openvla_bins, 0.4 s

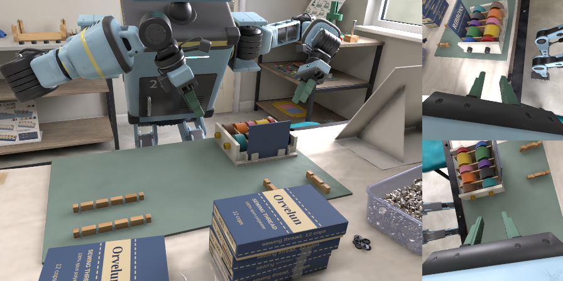R -38 -78 839, 39 76 52, 34 41 -85, 40. L 283 -135 1091, -45 88 -14, -32 -1 95, 32. Base. Camera 454, 2 -90 -44

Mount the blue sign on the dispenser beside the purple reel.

122 128 127 128 128 128 93 128 128 128 128 128 128 75 128 128 128
